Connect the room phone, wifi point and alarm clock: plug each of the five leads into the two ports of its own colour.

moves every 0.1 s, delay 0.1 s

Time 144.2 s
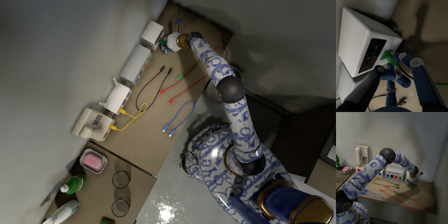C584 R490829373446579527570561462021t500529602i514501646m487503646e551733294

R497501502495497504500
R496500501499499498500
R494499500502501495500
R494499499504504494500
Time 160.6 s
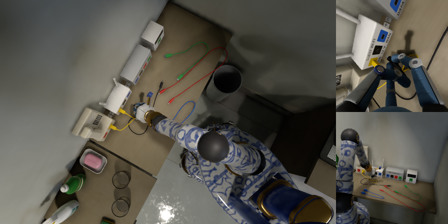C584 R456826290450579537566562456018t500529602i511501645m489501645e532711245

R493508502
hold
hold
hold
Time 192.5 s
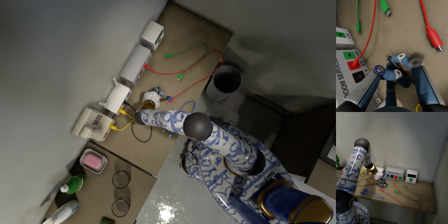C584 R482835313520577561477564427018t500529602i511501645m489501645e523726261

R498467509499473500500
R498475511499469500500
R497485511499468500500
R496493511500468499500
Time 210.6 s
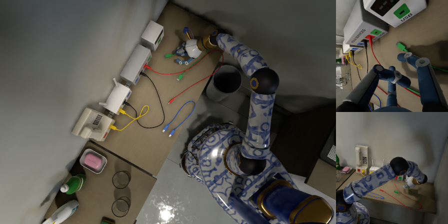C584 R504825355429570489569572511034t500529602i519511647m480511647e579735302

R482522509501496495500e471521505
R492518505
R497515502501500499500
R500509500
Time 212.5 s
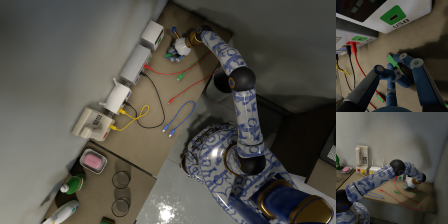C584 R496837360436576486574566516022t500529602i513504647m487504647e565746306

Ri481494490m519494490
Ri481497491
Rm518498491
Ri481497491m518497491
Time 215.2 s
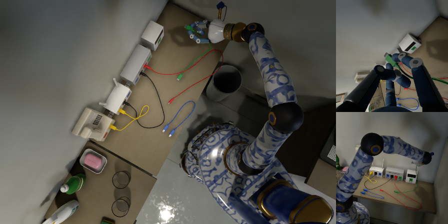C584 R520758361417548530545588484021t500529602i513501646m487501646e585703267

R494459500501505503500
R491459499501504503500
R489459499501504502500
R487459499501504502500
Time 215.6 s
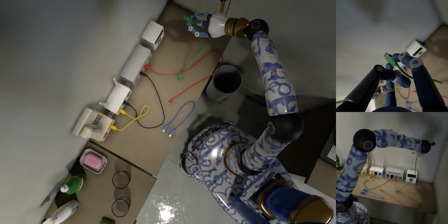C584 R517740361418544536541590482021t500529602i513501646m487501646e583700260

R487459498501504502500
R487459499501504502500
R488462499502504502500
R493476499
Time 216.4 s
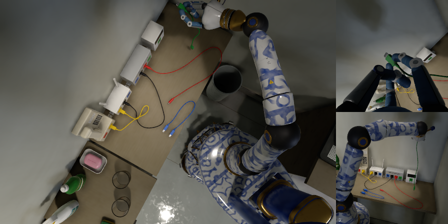C584 R510718361419541543536591481021t500529602i513501646m487501646e580698255

hold
hold
hold
hold
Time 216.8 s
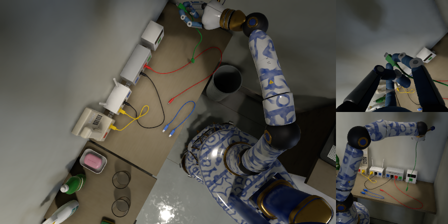C584 R510718361419541543536591481021t500529602i513501646m487501646e580698255

hold
hold
hold
hold
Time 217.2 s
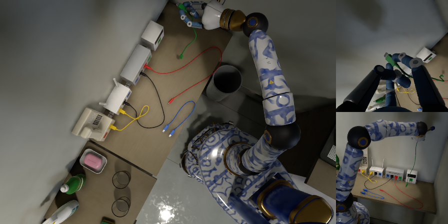C584 R510718361419541543536591481021t500529602i513501646m487501646e580698255

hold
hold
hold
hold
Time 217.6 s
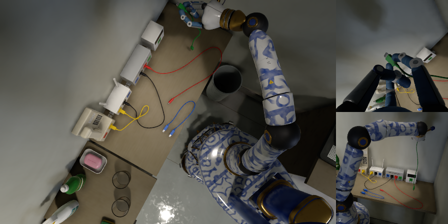C584 R510718361419541543536591481021t500529602i513501646m487501646e580698255

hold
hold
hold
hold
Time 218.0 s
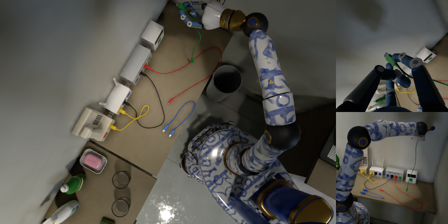C584 R510718361419541543536591481021t500529602i513501646m487501646e580698255

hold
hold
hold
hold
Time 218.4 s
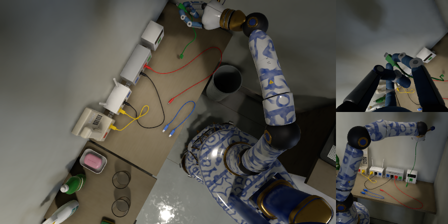C584 R510718361419541543536591481021t500529602i513501646m487501646e580698255

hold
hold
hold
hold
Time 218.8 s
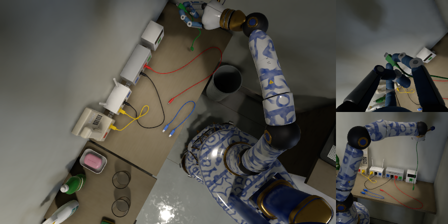C584 R510718361419541543536591481021t500529602i513501646m487501646e580698255

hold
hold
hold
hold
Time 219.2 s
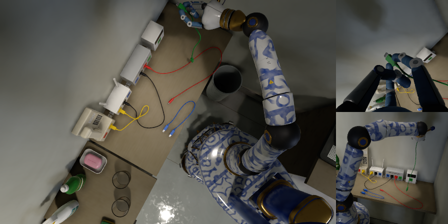C584 R510718361419541543536591481021t500529602i513501646m487501646e580698255

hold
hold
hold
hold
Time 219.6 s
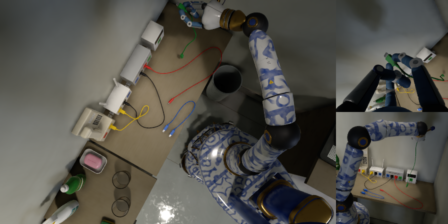C584 R510718361419541543536591481021t500529602i513501646m487501646e580698255

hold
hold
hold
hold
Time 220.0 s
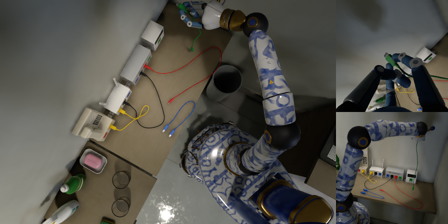C584 R510718361419541543536591481021t500529602i513501646m487501646e580698255

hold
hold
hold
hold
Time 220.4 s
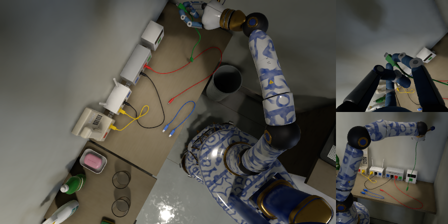C584 R510718361419541543536591481021t500529602i513501646m487501646e580698255

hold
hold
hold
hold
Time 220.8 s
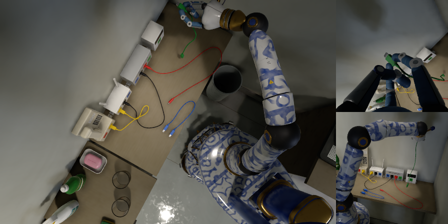C584 R510718361419541543536591481021t500529602i513501646m487501646e580698255

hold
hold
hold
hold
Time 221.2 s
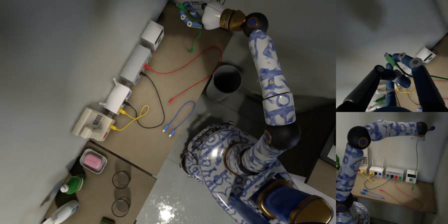C584 R510718361419541543536591481021t500529602i513501646m487501646e580698255

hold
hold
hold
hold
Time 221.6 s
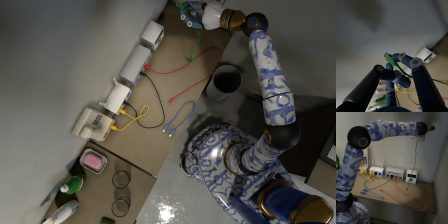C584 R510718361419541543536591481021t500529602i513501646m487501646e580698255

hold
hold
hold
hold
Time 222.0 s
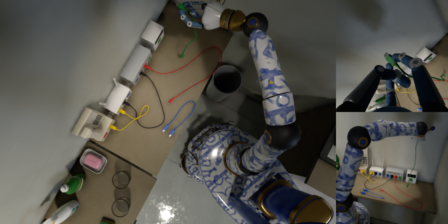C584 R510718361419541543536591481021t500529602i513501646m487501646e580698255

R491501497
R481502494
R477502493500500499500
R478502493
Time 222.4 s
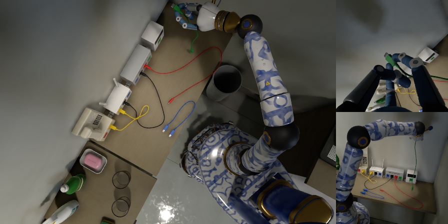C584 R505719359419541543536591481021t500529602i513501646m487501646e579698255

R478501493
R477502493500500499500
R478502493
R478502493
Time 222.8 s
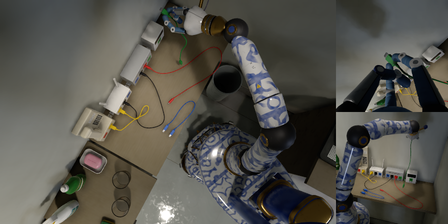C584 R496719357420542543537591481021t500529602i513501646m487501646e577698254

R478502493
R478502493499500499500
R478502493
R479502493e497501504
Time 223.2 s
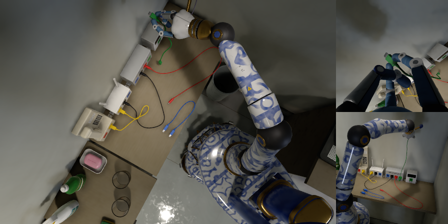C584 R485721353420543542538590480021t500529602i513501646m487501646e574698255

R482504493
R487508494500500499500
R495513494499500498500
R503517493
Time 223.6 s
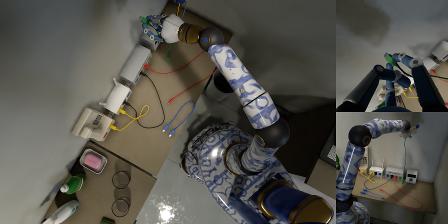C584 R478724350421544542539590480021t500529602i513501646m487501646e573698256

R509520494499500499500
R512522494499500498500
R513523494499500497500
R514523493499500498500
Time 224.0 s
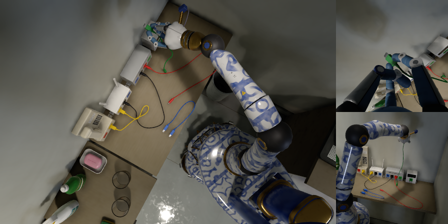C584 R482733348422547542541588478021t500529602i513501646m487501646e574697253

R515524492499500498500
R516525491498500498500
R518524490498500497500
R519524489
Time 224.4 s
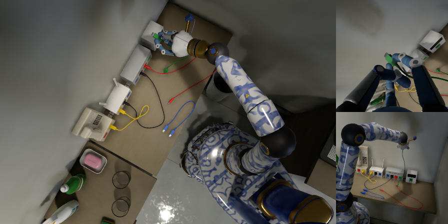C584 R489744344423550541544587476021t500529602i513501646m487501646e576696249

R519525489499499498500
R519525490499500497500
R519525490498500497500
R519525489
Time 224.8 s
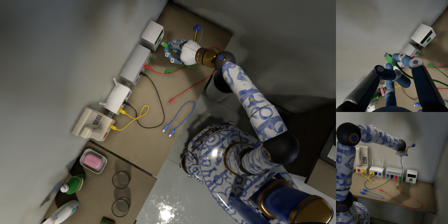C584 R497755339425553540547585475021t500529602i513501646m487501646e577695245

R519525490499500498500
R518523490499500497500
R511514494
hold
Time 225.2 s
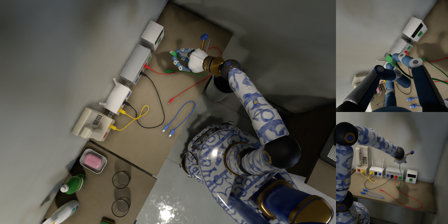C584 R505765335427555540549583474021t500529602i513501646m487501646e578695242

hold
hold
hold
hold
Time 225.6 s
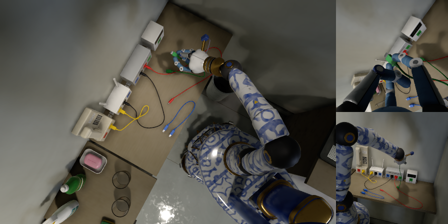C584 R506765335427556539549583474021t500529602i513501646m487501646e578695242

hold
hold
R500515502499504499500
R500531505498509497500
R501537507497511496500
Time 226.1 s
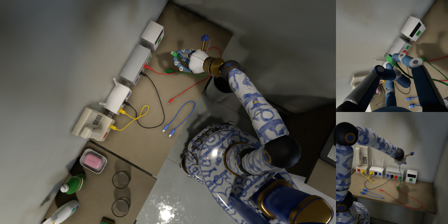C584 R506768335428557541549583472021t500529602i513501646m487501646e578695243

R501536507497510496500
R501536508498509496500
R501535510498508496500
R500534512497506496500
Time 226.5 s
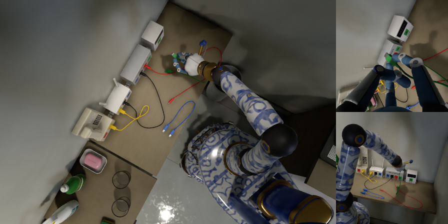C584 R506784339438562548549578462021t500529602i513501646m487501646e577697251

R500533515497503497500e498512533
R499532518498501497500e498515535
R499531520498500497500e497517534
R498530521497498497500e500520535
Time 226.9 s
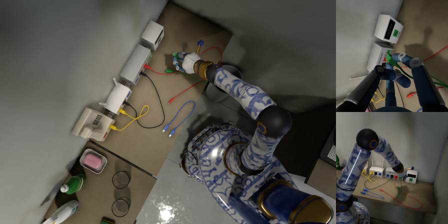C584 R506800345444567549551574456021t500529602i513501646m487501646e576702266

R498528521497497497500e504522535
R496525521497496497500e501521531
R495521520497495497500e488518522
R493520520497494497500
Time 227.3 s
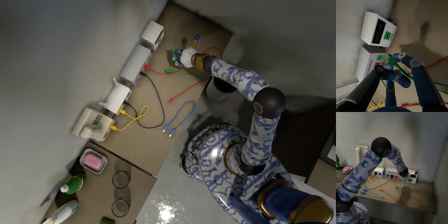C584 R505812354445572543556569455021t500529602i513501646m487501646e576711281

R491521521496492496500
R490521523496491496500
R490520522497491496500
R489518518498494497500
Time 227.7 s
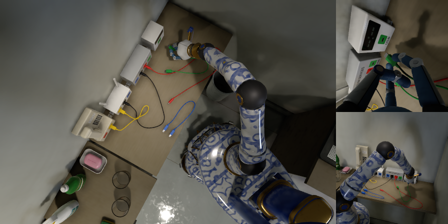C584 R501822363445577532565564458021t500529602i513501646m487501646e564720288

R487515513499497498500
R489510507
R496504503
hold
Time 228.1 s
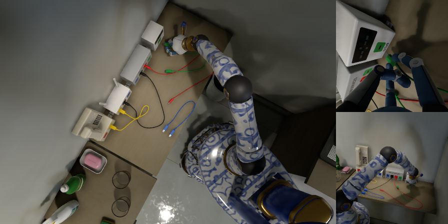C584 R496829369446580526569560461021t500529602i513501646m487501646e557729294

hold
hold
hold
R495499503
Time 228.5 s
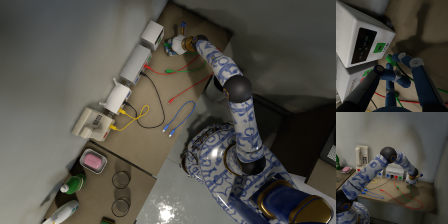C584 R496829369445579527569561461021t500529602i513501646m487501646e557729294

R489500506
R489500506
R492500504
R494499503
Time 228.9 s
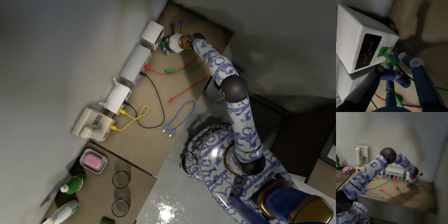C584 R492829372445579527569561461021t500529602i513501646m487501646e554731294

R495500503
R495500503
R495499502
hold
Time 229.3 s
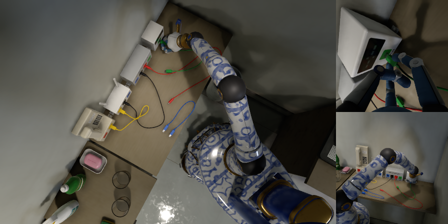C584 R490829373446579527569561461021t500529602i513501646m487501646e552733295

hold
R497501501
hold
R497501501500499501500
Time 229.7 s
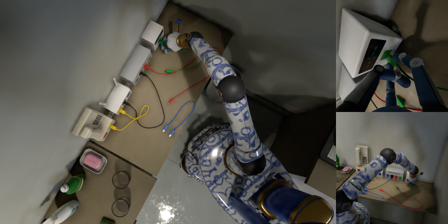C584 R490829373446579527569561461021t500529602i513501646m487502646e552733295

R497502501497498504500
R497503502493497507500
R496502502495497504500
R495500501499498499500
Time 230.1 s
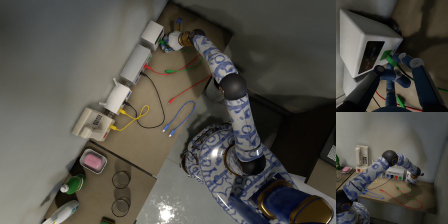C584 R490829373440578521567562459021t500529602i513502646m487502646e554736297

R494499500502501495500
R493499499503504494500
R493500499504506496500
R494501499504505499500
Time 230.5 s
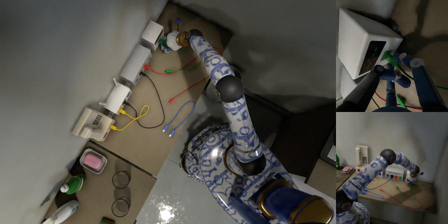C584 R490829373447581525570559459021t500529602i513503646m487503646e551735295

R495502500501502503500
R496502501498499507500
R496502503497496506500
R496501503496494503500
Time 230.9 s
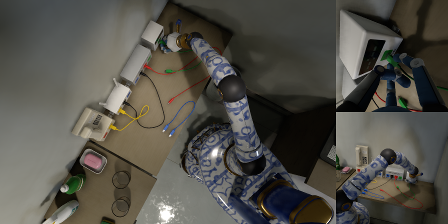C584 R490829373443578526566562458021t500529602i513504646m487503646e552734295

R496500502497496499500
R495500502499499497500
R494500501501501498500
R494501500503502500500
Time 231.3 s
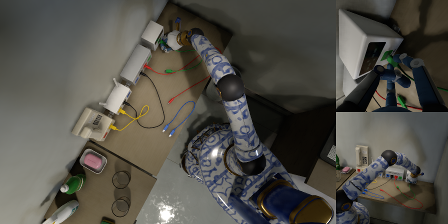C584 R490829373443580521569560458022t500529602i512504646m486504646e552736296

R495501500
hold
hold
hold
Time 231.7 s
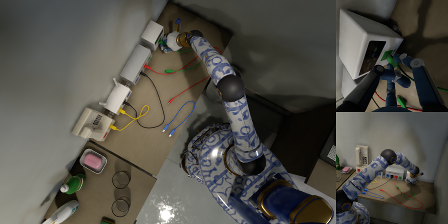C584 R489829373444579524568561459022t500529602i512505646m486504646e552735296

R496500502500498503500
R496499503500496504500
R495499503500497501500
R494499502501498497500
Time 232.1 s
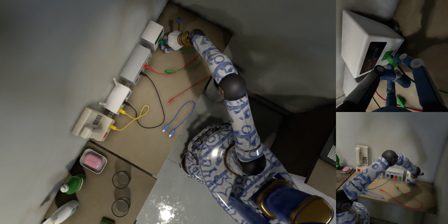C584 R490829374441578522568562461022t500529602i512505646m486504647e554735297

R493500501502501495500
R493500501504504494500
R492500500505506496500
R493501500504506499500
